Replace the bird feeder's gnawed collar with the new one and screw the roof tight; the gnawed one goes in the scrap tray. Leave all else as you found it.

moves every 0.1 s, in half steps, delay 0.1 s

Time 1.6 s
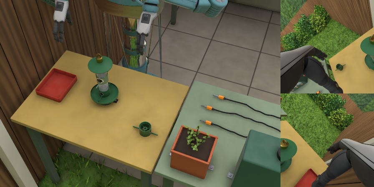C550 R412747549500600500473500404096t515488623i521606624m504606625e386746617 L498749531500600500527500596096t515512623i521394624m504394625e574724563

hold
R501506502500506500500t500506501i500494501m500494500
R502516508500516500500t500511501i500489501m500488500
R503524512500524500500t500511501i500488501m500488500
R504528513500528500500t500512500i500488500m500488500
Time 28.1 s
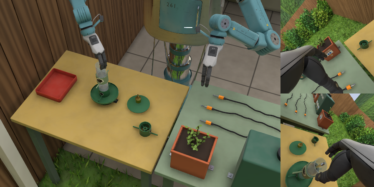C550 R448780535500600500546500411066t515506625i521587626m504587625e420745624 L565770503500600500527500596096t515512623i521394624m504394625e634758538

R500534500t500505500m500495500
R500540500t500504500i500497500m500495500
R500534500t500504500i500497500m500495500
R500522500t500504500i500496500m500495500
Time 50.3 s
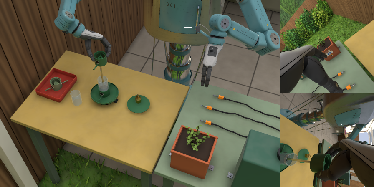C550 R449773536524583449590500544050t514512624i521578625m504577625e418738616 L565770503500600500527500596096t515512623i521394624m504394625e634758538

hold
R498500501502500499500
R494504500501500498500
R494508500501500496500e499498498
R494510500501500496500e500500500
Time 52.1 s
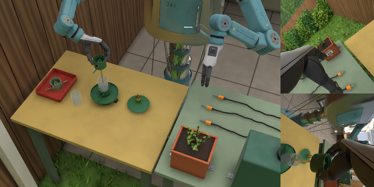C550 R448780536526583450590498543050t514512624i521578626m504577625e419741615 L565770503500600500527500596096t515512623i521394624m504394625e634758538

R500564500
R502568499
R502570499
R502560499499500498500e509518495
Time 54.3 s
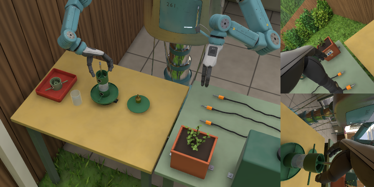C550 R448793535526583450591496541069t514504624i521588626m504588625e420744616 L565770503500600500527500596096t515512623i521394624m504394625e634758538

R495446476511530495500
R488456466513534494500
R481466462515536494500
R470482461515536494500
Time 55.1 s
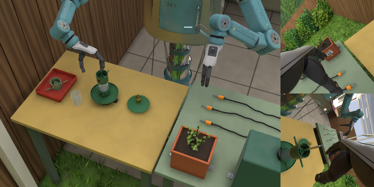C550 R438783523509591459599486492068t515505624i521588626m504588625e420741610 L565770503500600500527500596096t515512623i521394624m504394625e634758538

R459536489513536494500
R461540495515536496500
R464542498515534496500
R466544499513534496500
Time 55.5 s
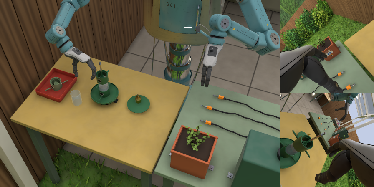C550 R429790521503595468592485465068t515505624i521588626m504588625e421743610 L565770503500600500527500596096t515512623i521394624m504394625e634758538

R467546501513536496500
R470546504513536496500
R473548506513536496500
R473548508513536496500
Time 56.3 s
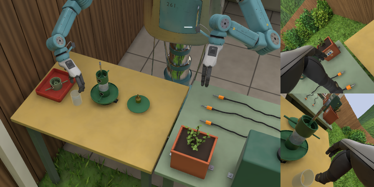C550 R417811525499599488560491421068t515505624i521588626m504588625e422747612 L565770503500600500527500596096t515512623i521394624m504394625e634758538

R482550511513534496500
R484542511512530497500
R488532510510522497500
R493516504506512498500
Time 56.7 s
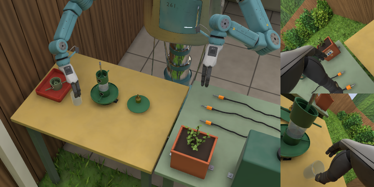C550 R413821527500600498540498408068t515505624i521588626m504588625e423748612 L565770503500600500527500596096t515512623i521394624m504394625e634758538

R498506501
hold
hold
R502510501t500504500i500498500m500497500
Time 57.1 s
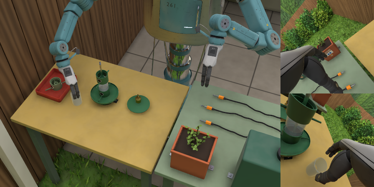C550 R413822528501600500537499407068t515505624i521588626m504588625e423749612 L565770503500600500527500596096t515512623i521394624m504394625e634758538

R502524501t500506500i500496500m500495500
R502534501t500506500i500496500m500495500
R500538500501500502500t500505500i500495500m500495500
R502532499t500504500i500495500m500495500
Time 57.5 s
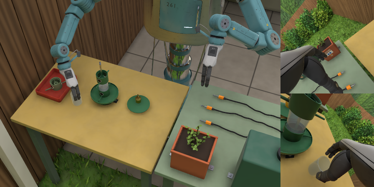C550 R413829528500600500537500407057t515511624i521584625m504583625e425752610 L565770503500600500527500596096t515512623i521394624m504394625e634758538

R500522500t500504500i500495500m500495500
R500510500t500504500i500495500m500495500
Rt500504500i500495500m500495500
R500500500t500504500i500495500m500495500
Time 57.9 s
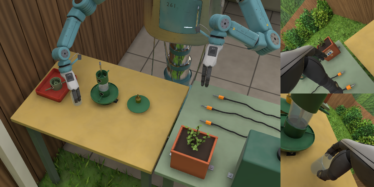C550 R413831528500600500537500407046t515515624i521577626m504577625e426754609 L565770503500600500527500596096t515512623i521394624m504394625e634758538

Rt500499500i500495500m500499500
Rt500501500i500499500
Rt500507499i500497499m500498499
Rt501514499i500494499m500496499
Rt501514498i500493499
Rt501514498i500491499m500495499
Rm500494499
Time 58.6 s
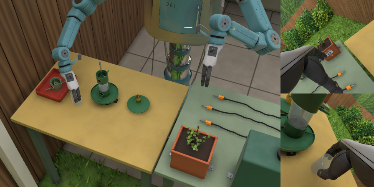C550 R413831528500600500537500407043t515517624i521575626m504576625e426754609 L565770503500600500527500596096t515512623i521394624m504394625e634758538

hold
R500486500
R502462499
R508432500
R521408502
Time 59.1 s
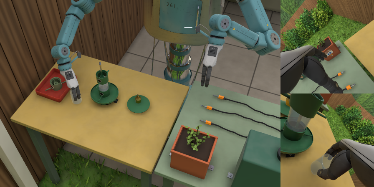C550 R414824528500600500537500407043t515517624i521575626m504575625e423749612 L565770503500600500527500596096t515512623i521394624m504394625e634758538

R528396504500498500500
R533394505499496498500e471440531
R533392505501494498500
R531390506502494499500
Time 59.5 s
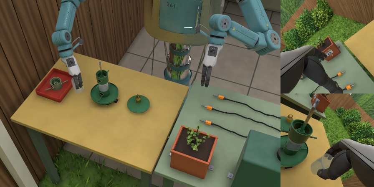C550 R420801529500600500539500408043t515517624i521575626m504575625e417737619 L565770503500600500527500596096t515512623i521394624m504394625e634758538

R531390506500494500500
R531392508499494498500
R538394508499494498500
R544398508502494499500
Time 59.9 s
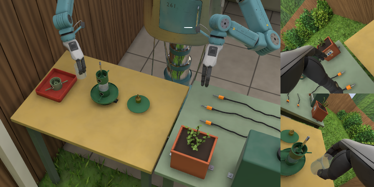C550 R426781530500600500543500410043t515517624i521575626m504575625e415731622 L565770503500600500527500596096t515512623i521394624m504394625e634758538

R557410511502494499500
R575426516499494498500
R580454519499494498500
R571486517
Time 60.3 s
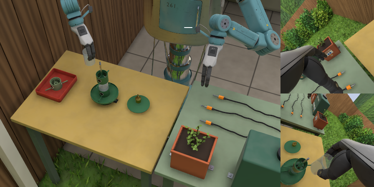C550 R440763533500600500547500412043t515517624i521575626m504575625e414726623 L565770503500600500527500596096t515512623i521394624m504394625e634758538

R549522511500496500500
R524552504
R506572500
R500580500
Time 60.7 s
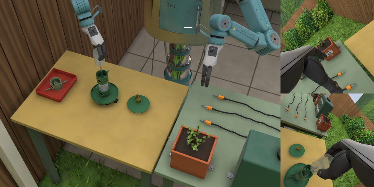C550 R449772535500600500549500413043t515517624i521575626m504575625e415728623 L565770503500600500527500596096t515512623i521394624m504394625e634758538

R498576501
R500562500
R500542500
hold
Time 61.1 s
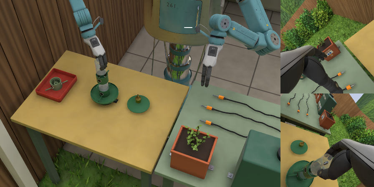C550 R449785535500600500549500413043t515517624i521575626m504575625e415732624 L565770503500600500527500596096t515512623i521394624m504394625e634758538

hold
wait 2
R500500500
R500504500
R501506502498500501500
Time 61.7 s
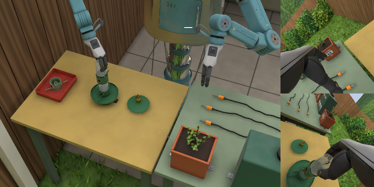C550 R448785535500600500549500413043t515517624i521575626m504575625e415732624 L565770503500600500527500596096t515512623i521394624m504394625e634758538

R501508502
R501510502
R500510500
R499510498
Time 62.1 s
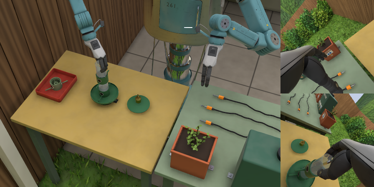C550 R449788535499600499549499413043t515517624i521575626m504575625e416732624 L565770503500600500527500596096t515512623i521394624m504394625e634758538

R500510500e499496498
R500510500
hold
hold
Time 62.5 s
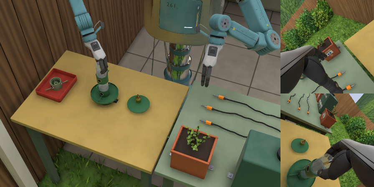C550 R449789535499600499549499413044t515516624i521575625m504575625e416732624 L565770504500600500527500596096t515512623i521394624m504394625e634758538

hold
R500504500t500507499i500496499m500497499
Rt499500500i500499500m500499500
Rt500499500i500501500m500501500
Rt500499500i500502500m500502500
Rt500499500i500503500m500503500
R500498500t500498500i500503500m500503500
R500476500t500493500i500508500m500507500
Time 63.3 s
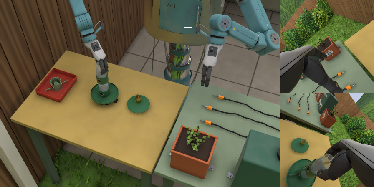C550 R449790535499600499549499413048t515515624i521578625m504578625e416732624 L565770503500600500527500596096t515512623i521394624m504394625e634758538

R500452500t500494500
R500440500t500496500
R504442499t500499500i500501500
R517456495
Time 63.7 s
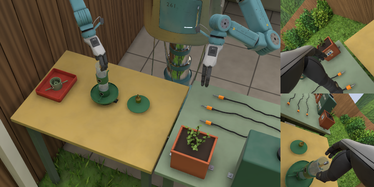C550 R449780535499600499549499413060t515509624i521585626m504584625e415729624 L565770503500600500527500596096t515512623i521394624m504394625e634758538

R538474487
R564500477
R582526472
R584550474500502500500
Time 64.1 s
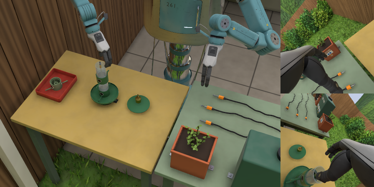C550 R459777532499600499549499413061t515509624i521584626m504584625e417734616 L565770504500600500527500596096t515512623i521394624m504394625e634758538

R576570476
R567584479
R559592481500500500500
R556594484500502500500
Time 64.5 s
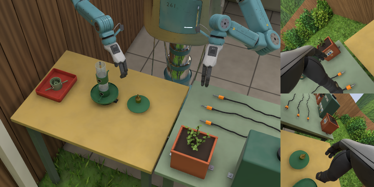C550 R474792527499600499548500412061t515509624i521584626m504584625e423746607 L565770503500600500527500596096t515512623i521394624m504394625e634758538

R554594485e536552473
R554590485
R552584485500500500500
R545566489
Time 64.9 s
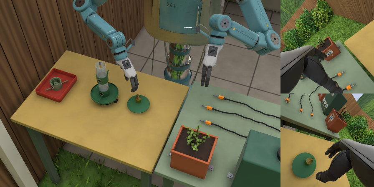C550 R484809524499600500547500412061t515509624i521584626m504584625e429754602 L565770503500600500527500596096t515512623i521394624m504394625e634758538

R533546493500502500500
R517522495
hold
hold
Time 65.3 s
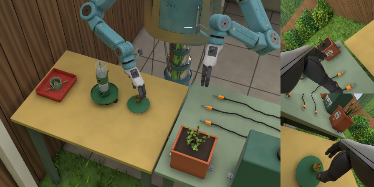C550 R491820522499600500546500411061t515509624i521584626m504584625e435761599 L565770503500600500527500596096t515512623i521394624m504394625e634758538

hold
R498510501499498498500t500506500i500495500m500495500
R497522503
R497536503i500495500m500495500
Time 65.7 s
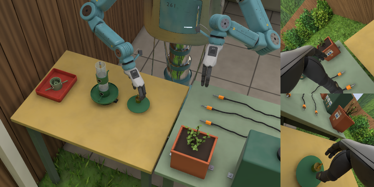C550 R491822522500600500547500412053t515513624i521581626m504581625e435762600 L565770503500600500527500596096t515512623i521394624m504394625e634758538

R499544502t500504500i500495500m500495500
R500544500t500504500i500495500m500495500
R500538500t500504500i500495500m500495500
R500528500t500504500i500494500m500495500
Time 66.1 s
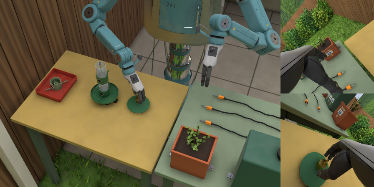C550 R491831522500600500547500412043t515517624i521575626m504575625e438765600 L565770503500600500527500596096t515512623i521394624m504394625e634758538

R500518500t500504500i500494500m500495500
Rt500504500i500494500m500495500
Rt500504500i500494500m500495500
Rt500504500i500494500m500495500
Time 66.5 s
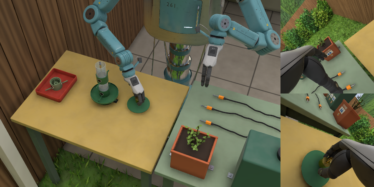C550 R491833522500600500547500412032t515522624i521568626m504569625e439766600 L565770503500600500527500596096t515512623i521394624m504394625e634758538

Rt500504500i500494500m500495500
Rt500505500i500494500m500495500
R500500500t499500500i500499500m500495500
Rm500495500
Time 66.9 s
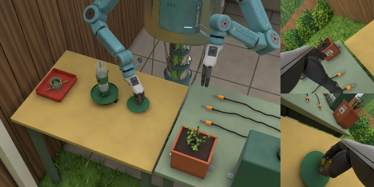C550 R491833522500600500547500412025t515524625i521564626m504563626e439766600 L565770503500600500527500596096t515512623i521394624m504394625e634758538

Rt500506499i500494498m500499499
Rt502517496i499488496m500497498
Rt502523494i499485495m500495497
hold
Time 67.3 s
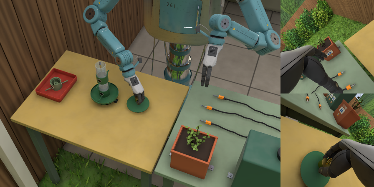C550 R491833522500600500547500412023t515525624i521563626m504562625e439766600 L565770503500600500527500596096t515512623i521394624m504394625e634758538

hold
R500476500i499485495
R496448501500498500500t503522494m501494498
R484422501500496500500i499484495
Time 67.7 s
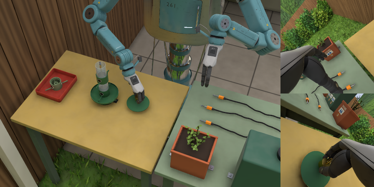C550 R491828522500600499547499412022t514525624i521563626m504562625e437764601 L565770503500600500527500596096t515512623i521394624m504394625e634758538

R472406504502494499500t503524493
R466398506502494499500t503526492i499482494m500492497
R466396506500494500500t504527491i498481493
R466396506500494500500
